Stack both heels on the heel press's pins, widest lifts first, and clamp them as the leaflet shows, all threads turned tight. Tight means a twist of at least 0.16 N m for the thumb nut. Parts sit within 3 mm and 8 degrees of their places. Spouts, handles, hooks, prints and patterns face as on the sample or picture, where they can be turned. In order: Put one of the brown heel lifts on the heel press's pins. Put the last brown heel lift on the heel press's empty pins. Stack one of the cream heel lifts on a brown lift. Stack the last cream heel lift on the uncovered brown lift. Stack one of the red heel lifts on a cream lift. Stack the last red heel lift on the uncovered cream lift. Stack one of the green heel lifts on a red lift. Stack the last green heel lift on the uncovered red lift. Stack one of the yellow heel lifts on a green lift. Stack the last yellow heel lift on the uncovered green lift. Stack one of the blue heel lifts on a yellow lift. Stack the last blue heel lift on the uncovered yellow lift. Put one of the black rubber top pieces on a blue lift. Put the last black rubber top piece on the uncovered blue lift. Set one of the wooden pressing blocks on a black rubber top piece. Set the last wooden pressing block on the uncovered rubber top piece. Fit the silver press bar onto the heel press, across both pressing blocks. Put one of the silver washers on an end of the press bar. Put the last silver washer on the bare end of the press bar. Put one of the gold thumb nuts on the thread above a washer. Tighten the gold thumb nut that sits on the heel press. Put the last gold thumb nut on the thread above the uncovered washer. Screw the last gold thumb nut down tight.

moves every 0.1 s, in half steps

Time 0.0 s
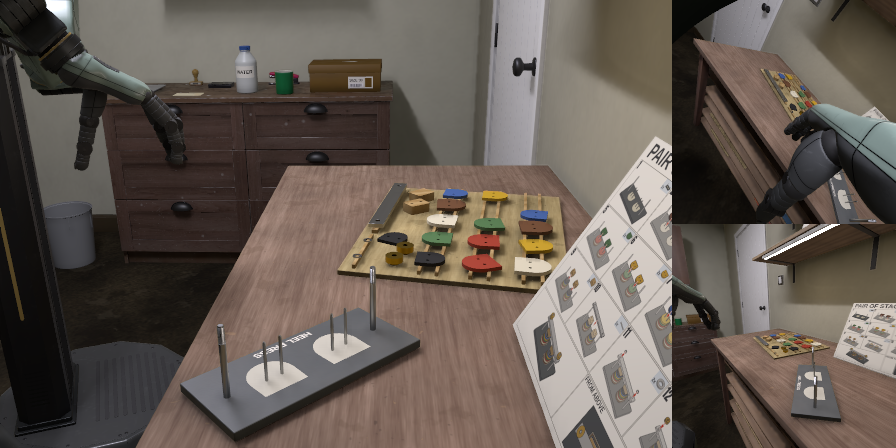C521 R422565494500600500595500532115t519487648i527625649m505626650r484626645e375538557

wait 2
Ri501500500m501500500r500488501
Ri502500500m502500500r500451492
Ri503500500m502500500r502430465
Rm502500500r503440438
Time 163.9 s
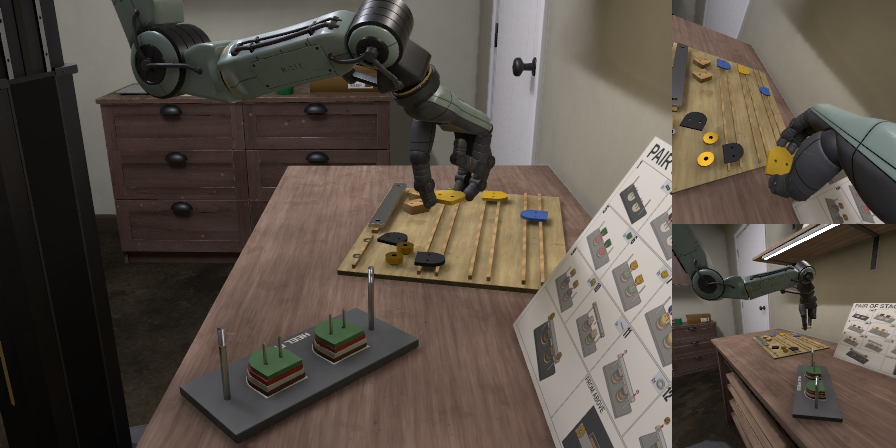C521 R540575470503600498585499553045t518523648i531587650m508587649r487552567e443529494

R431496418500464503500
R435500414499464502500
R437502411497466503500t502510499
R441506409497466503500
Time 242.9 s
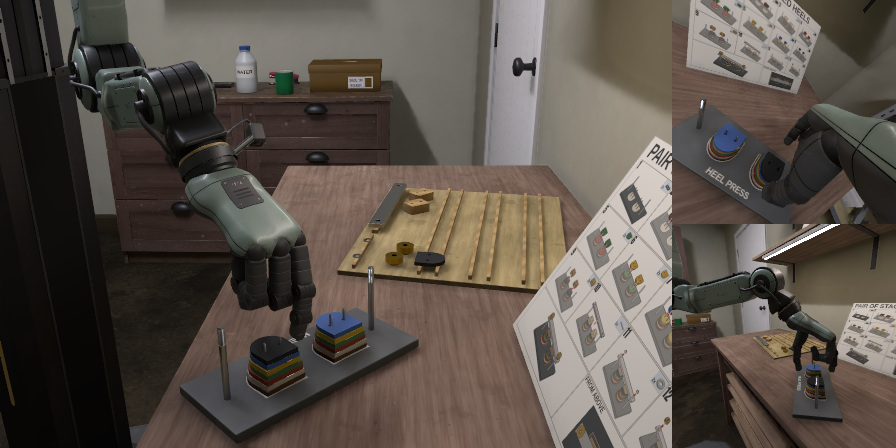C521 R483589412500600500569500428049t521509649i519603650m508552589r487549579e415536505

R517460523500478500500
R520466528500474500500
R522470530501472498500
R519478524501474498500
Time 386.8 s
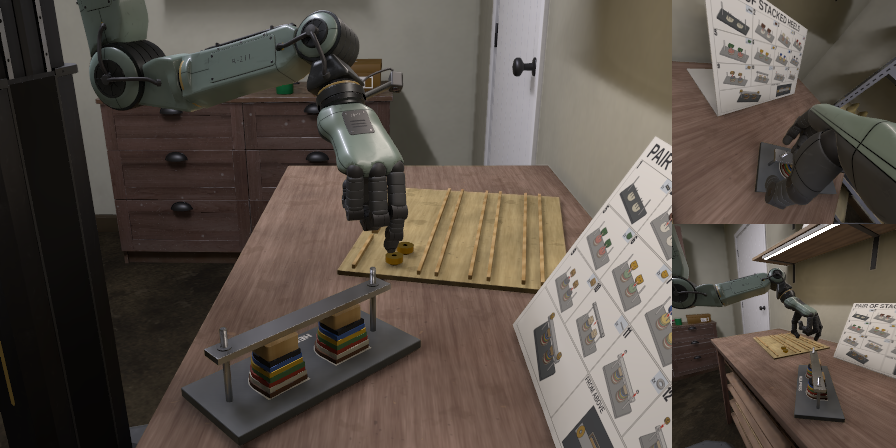C521 R515580449500600500531500405056t523512647i524608650m506566629r487548580e422536509

Rt498476501i507516500m502552521
Rt497487498i504506499m502528502
Rm501514499
hold
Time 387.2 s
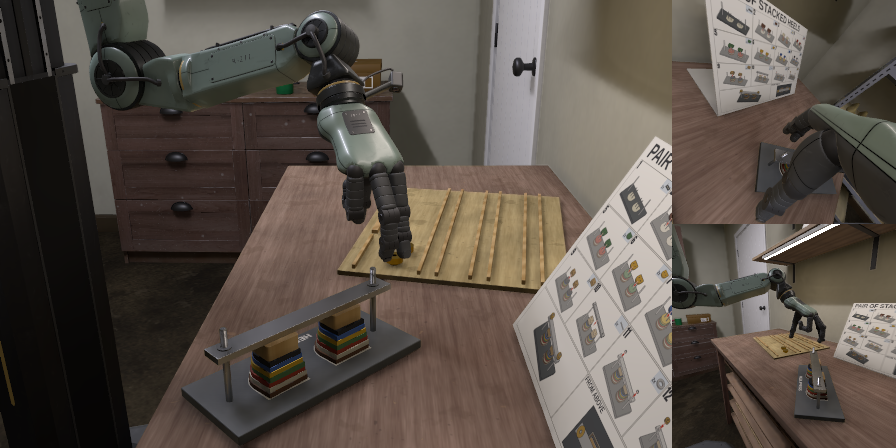C521 R515580449500600500531500405115t520488648i530624650m508621650r487548580e422536509

hold
Rt500499500
R500494500t500507501i500497500m500496500
R500482500t500511501i500494500m500492500
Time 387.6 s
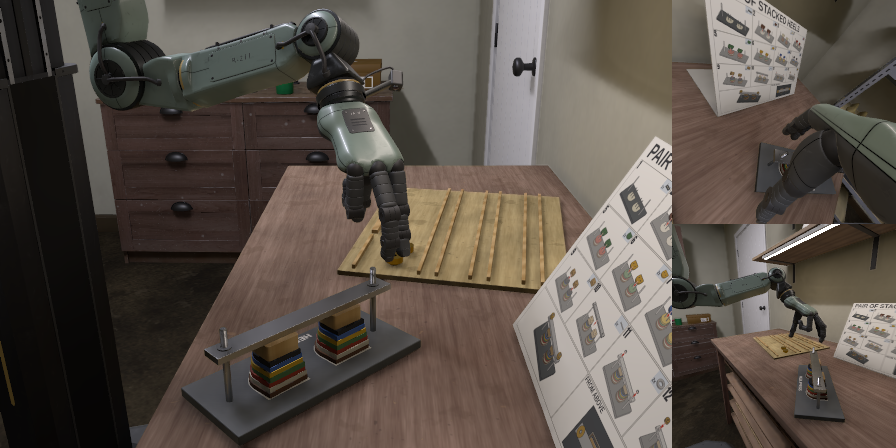C521 R515579449500600500531500405113t520490648i530620651m508623650r487548580e422536509

R500476503500496500500t500513501i500491500m500490500
R502476510500492500500i501492499m500489500
R505482518500488500500t500506500i501492499m500489500
R506492527500482500500i500491500m500489500
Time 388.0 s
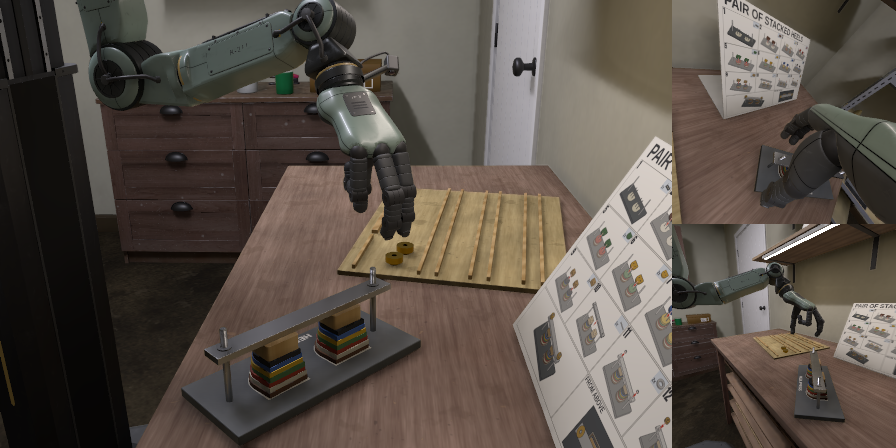C521 R515575451500600500538500408087t520503650i531610650m508609650r487548580e422536509

R508500536500476500500t500502498i500490500m500489500
R510508546500470500500t500505500i500490500m500489500
R510514549500466500500t500508500i500489500m500489500
R512520550502464501500t500510500i500489500m500489500
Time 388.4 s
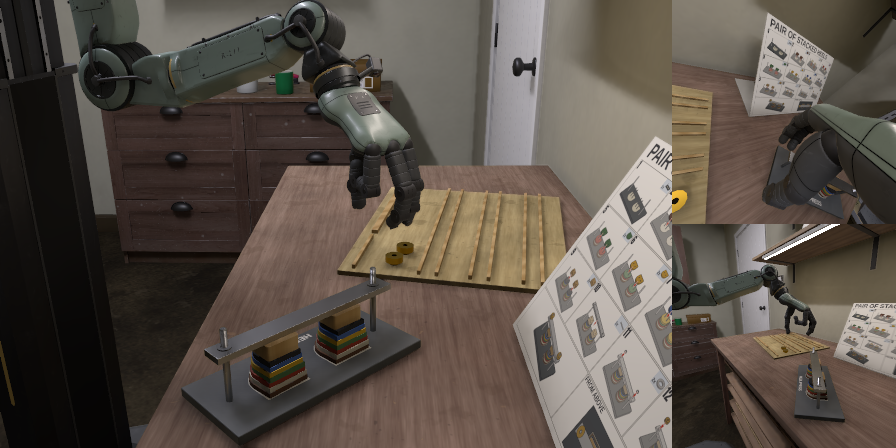C521 R517577462500600499559500419068t520509649i531596650m508595650r487548580e417537511

R513522552501464498500t500510500i500489500m500489500
R511526552501466498500t500511500i500489500m500494500
R511526552500466500500t500511500i500495500m500495500
R512526553500464500500t500510500i500496500m500496500
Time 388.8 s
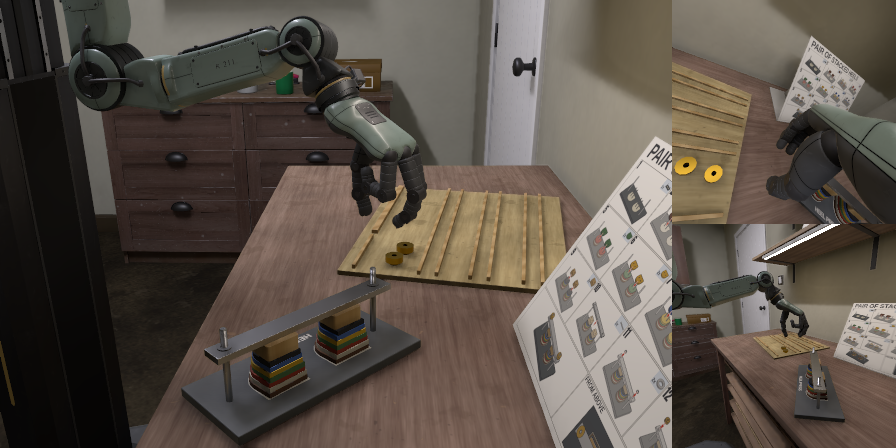C521 R520582473500600499579500439045t520522649i531585650m508586650r487548580e412537513

R512530553501464498500t500499500m500499500
R512532550501464498500t500499500i500497500m500498500r500500499
R512534550503466500500t500501500i500499500r500500501
R510536549503466500500t500506500r500500501
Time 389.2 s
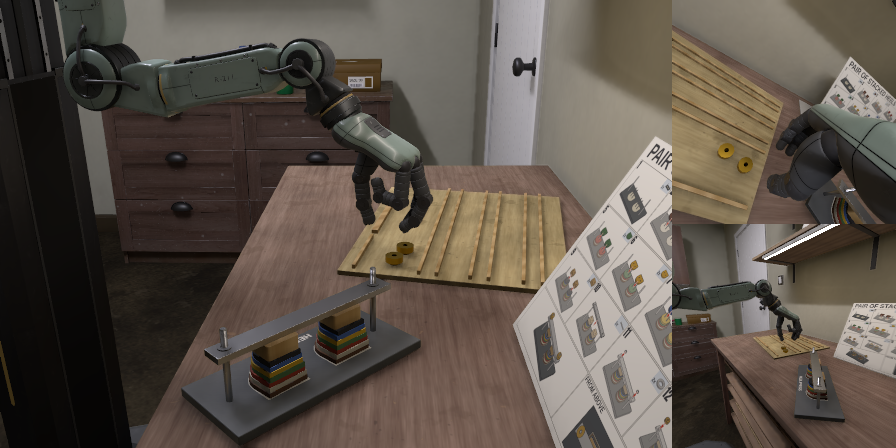C521 R523590485500600500593500462041t520523649i531583650m508584650r487548580e410537514

R510538543501470498500t500506500
R508540536500476500500t500502500i500499500m500499500r500500499
R505534525500482500500t500502500i500501500m499500500r500500499
R504524514501490498500m499500500
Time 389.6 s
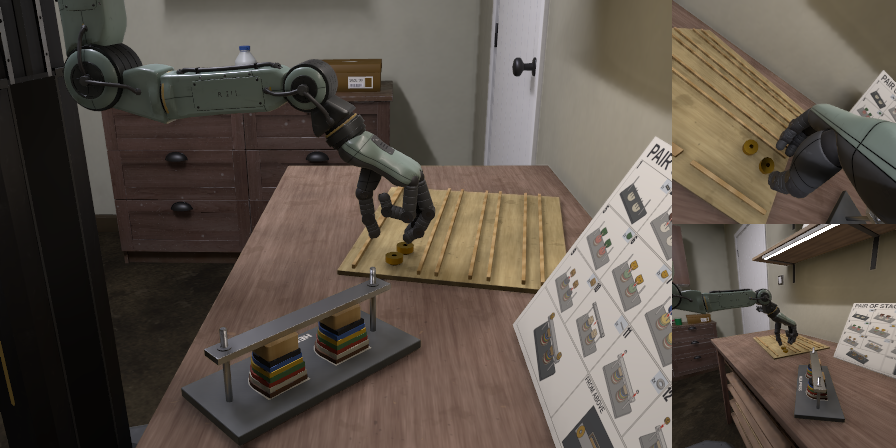C521 R524598492500600499598500479037t520527649i531583650m508583650r487548579e410537514

R500516506i500501500m500501500
R499510502m501500500
R500506500
hold
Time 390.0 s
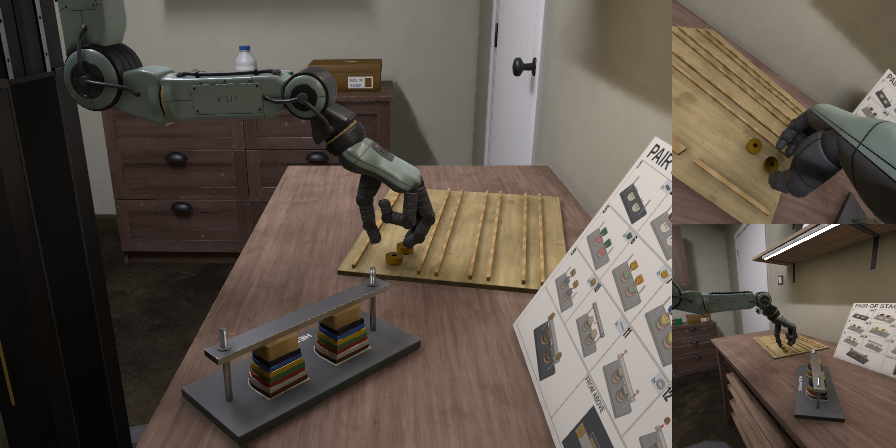C521 R524600492500600500598500479036t520528649i531584650m509584650r487548579e410537514

hold
hold
R500510503
R500522503
R502528501500498500500
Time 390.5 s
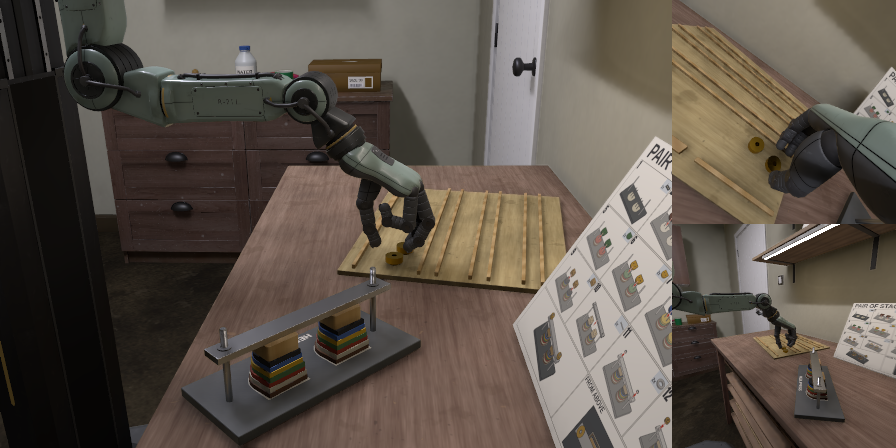C521 R524602493500600500598500479036t520528649i531584650m509584650r487548579e410537514

R502528501
R500524500500500500500
R500518500
R500510500
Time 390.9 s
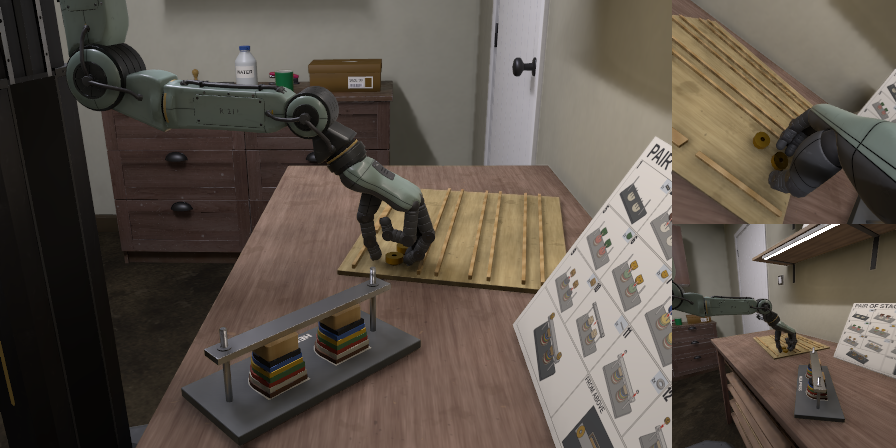C521 R525608493500600500598500480036t520528649i531584650m509584650r487548579e411537514

hold
Rt499501500
hold
Rt500503500i500498500m500498500
Rt500506500i500494500m500495500
Rm500495500
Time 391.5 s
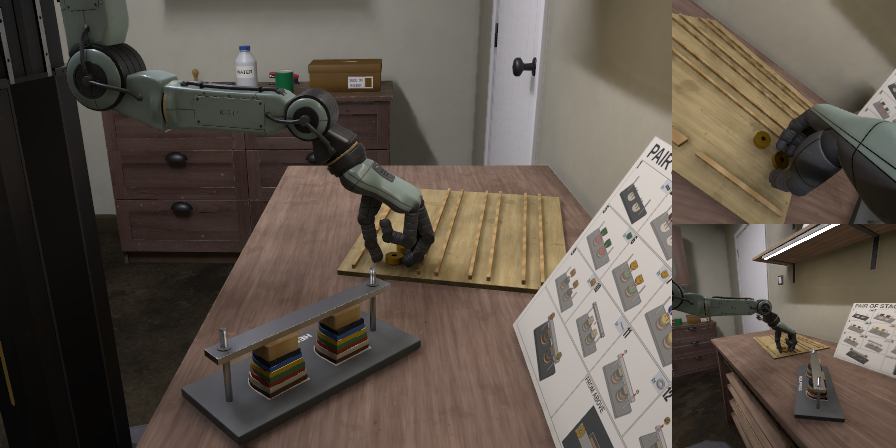C521 R525608493500600500598500480031t520531649i531582650m509582650r487548579e411537514

Rt500505500i500494500m500495500
Rt500505500i500494500m500495500
Rt500500499i500494500m500498500
Rt500503499i500498499
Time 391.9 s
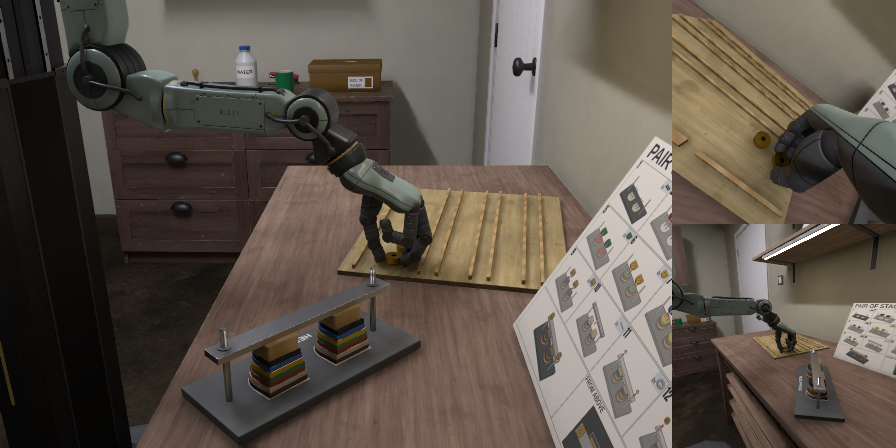C521 R525608493500600500598500480023t520534649i531575651m509577650r487548579e411537514

Rt501509497i499498498m499497498r500500498
Rt501514497i499497499m499495498r500500496
Rt501511498m500496498
Rt501509498i499495499r500500496
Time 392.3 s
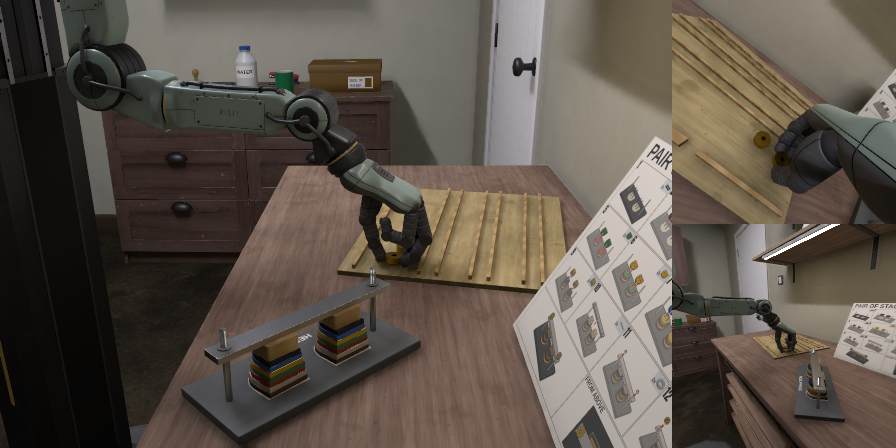C521 R525608493500600500598500480021t520536648i531576650m508577650r487548576e411537514

Rm500495498r500500497
Rr500500497
Rt500510497r500501497
Rr500501497
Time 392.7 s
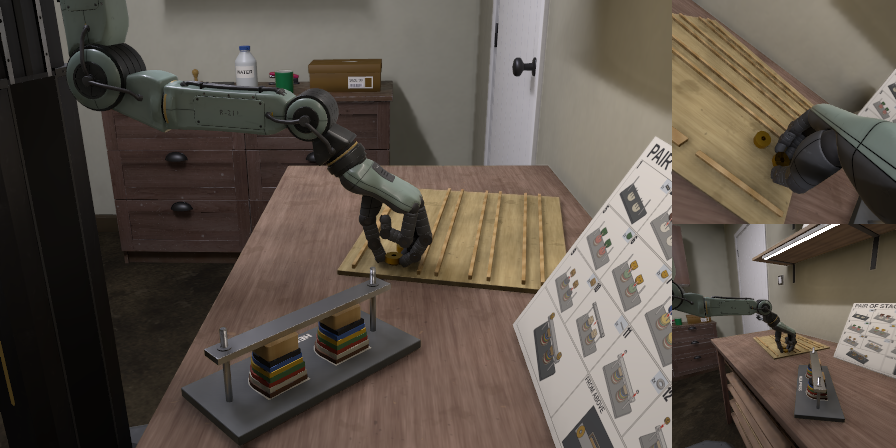C521 R525608493500600500598500480021t520536649i531576650m508577650r487549572e411537514

R500498500r500501497
R500486500r500501497
R498474499
R497466492500498500500t501511497i499495498r500501498
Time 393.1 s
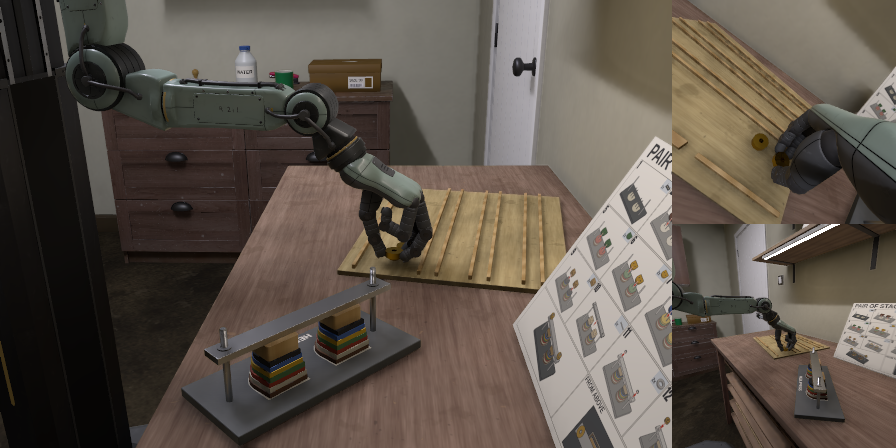C521 R525605493500600500598500480021t519536648i531576650m508577650r487550569e411537514

R489462482500492500500t501512497i499494498m500494498r500502499
R478460462500484500500
R466462444500478500500
R458466429502474501500
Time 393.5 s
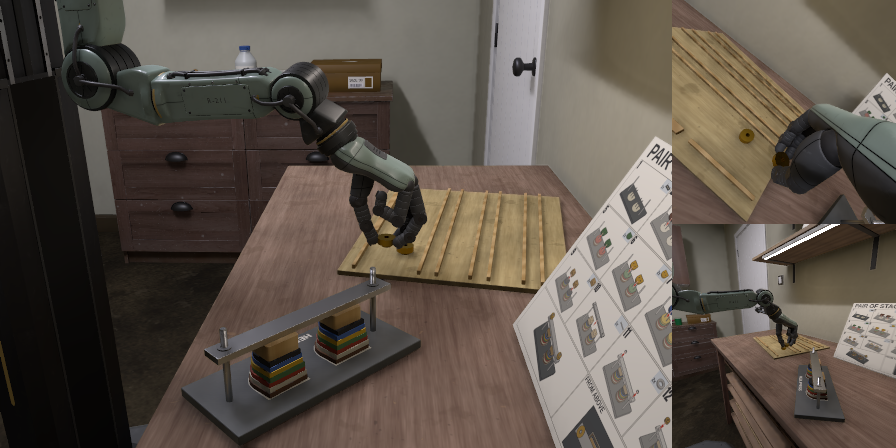C521 R520596485501600500600499491021t519536648i530575650m508577650r486552568e409537514

R457472422500472503500
R453474417499470502500
R449476413499470502500
R449476410499470502500
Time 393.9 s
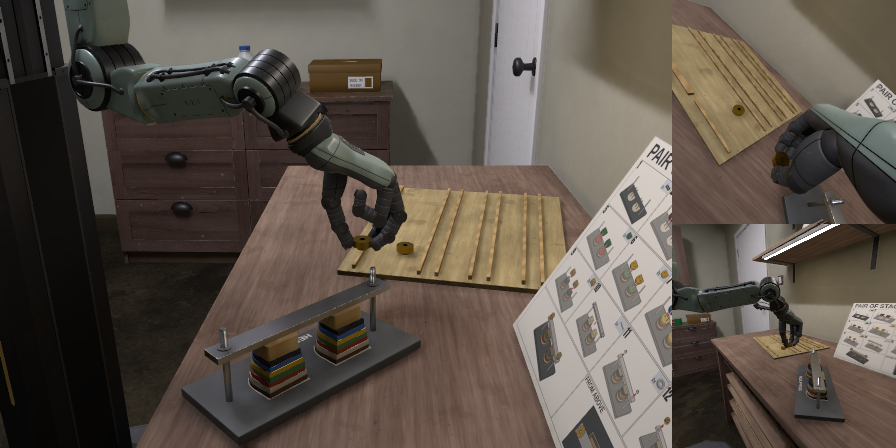C521 R509590467501600500599499514021t519536648i530575650m508577650r487552568e413537511

R447478409500472503500
R448480407500472503500
R447480409500474503500
R447478409500476503500
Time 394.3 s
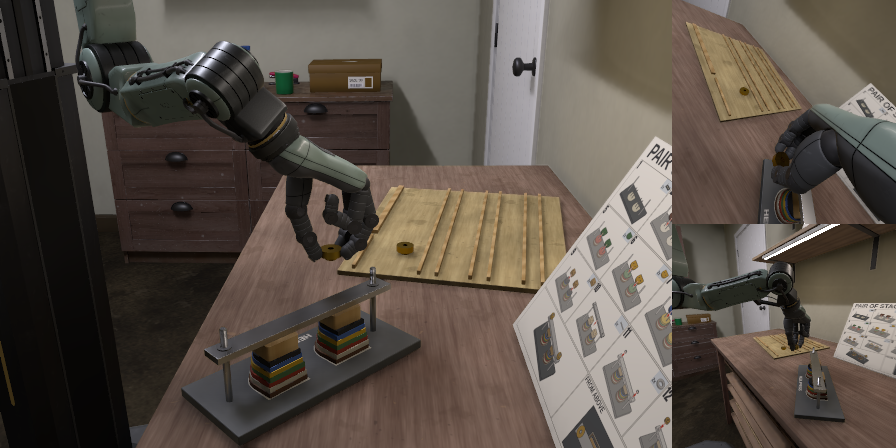C521 R498585446501600500594499535021t519536648i530575650m508577650r487552568e420535500

R447478409500476503500
R447480409500476503500
R447480409500478503500
R448482407500476503500
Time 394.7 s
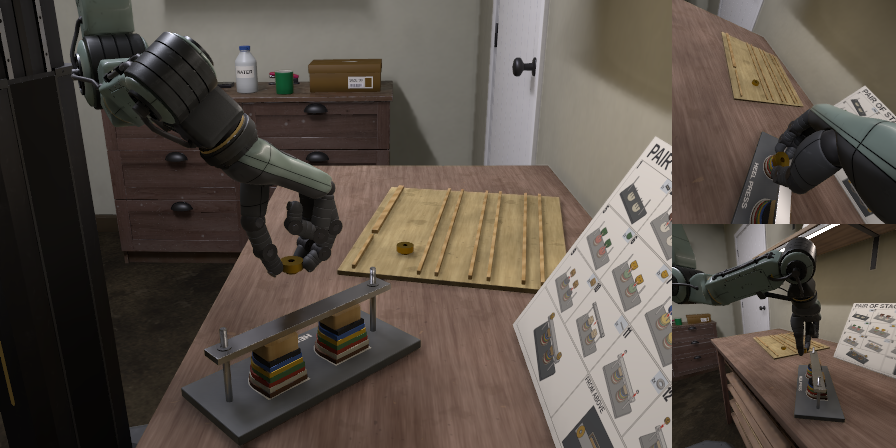C521 R486581426501600500586499551021t519536648i530575650m508577650r487552568e425531483

R448484407499472504500
R452490415499470504500
R455494424499466502500
R465500437499464502500
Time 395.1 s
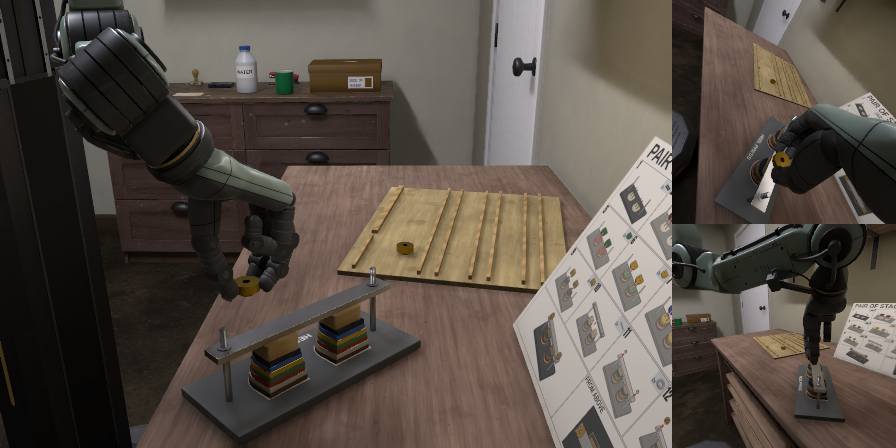C521 R475579407501600500571499570021t519536648i530575650m508577650r487552568e428521463

R476506455500466503500
R484510473500470503500
R490510484499476502500
R495510493497484500500
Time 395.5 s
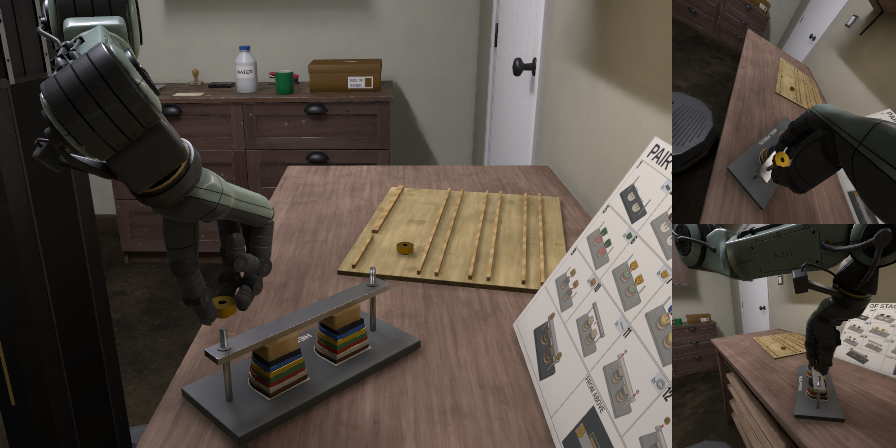C521 R471581400500600501553499585021t519536648i530575650m508577650r486552568e431512451

R498508499499490502500
R500504500499494502500
hold
hold
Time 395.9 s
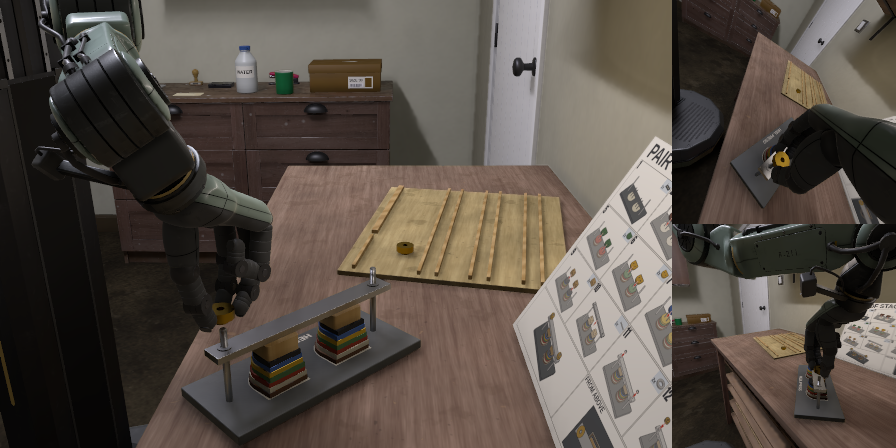C521 R471582399500600500549500587021t519536648i530575650m508577650r486552568e432511450

R500500500
hold
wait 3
R500500500500498500500
hold
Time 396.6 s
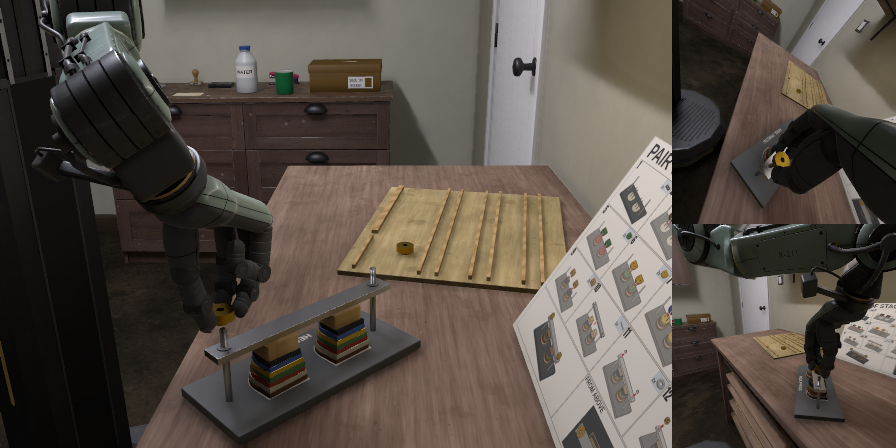C521 R471582399500600500548500588021t519536648i530575650m508577650r487552568e432511450

R500500500500500500500
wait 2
R500502503
R499506504
R499508504
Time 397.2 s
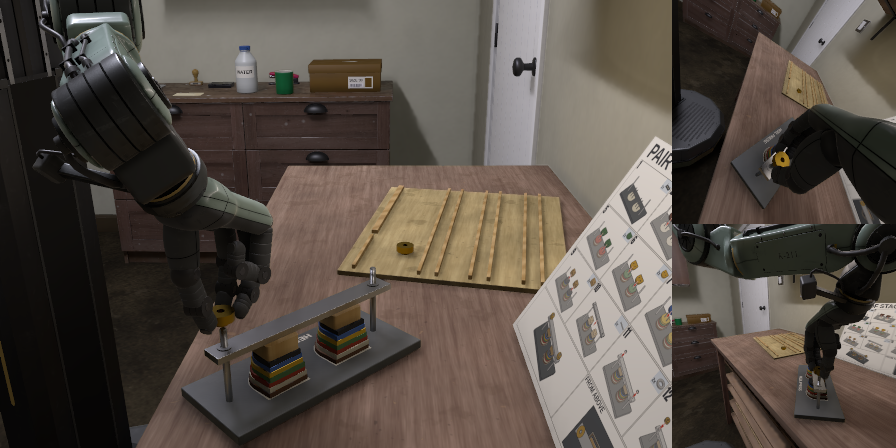C521 R471583400500600500548500588021t519536648i530575650m508577650r487552568e432511450

R499506502
R500506500
R500506500
R500506500t502512497m499493497
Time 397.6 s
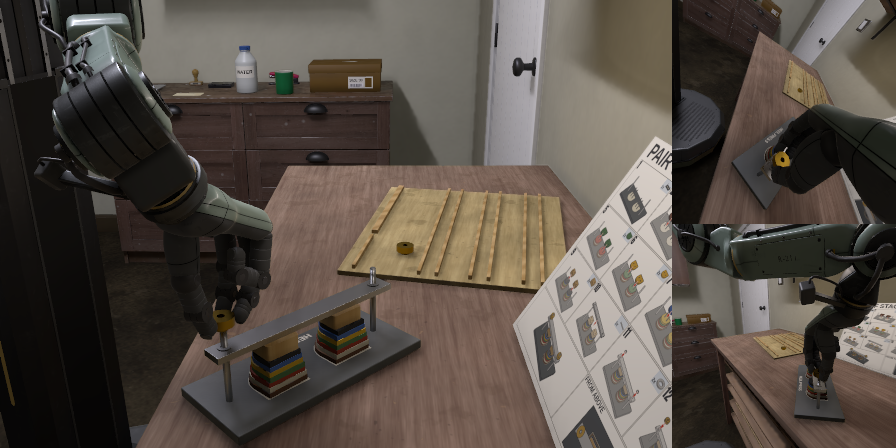C521 R471584400500600500548500588021t519536648i530575650m508577650r487552568e432511450

R500506500
hold
hold
R499506502
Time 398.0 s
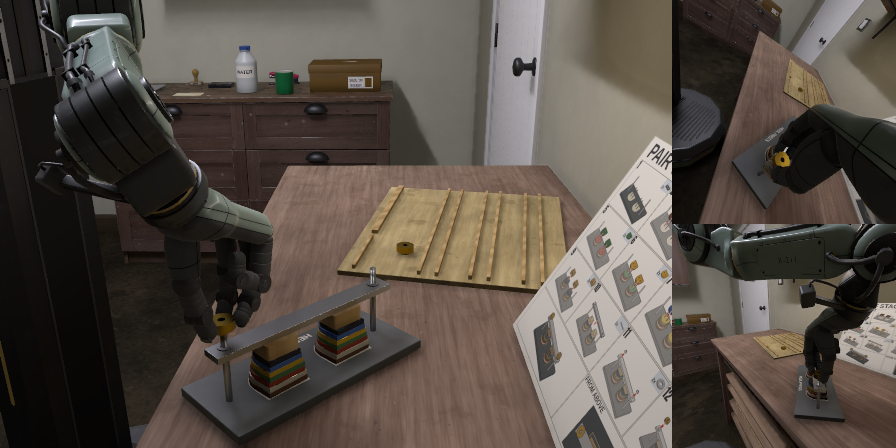C521 R471585400500600500548500588021t520536648i530575650m508576649r487552568e432511450

R499512502
R500512500
R500512500
hold
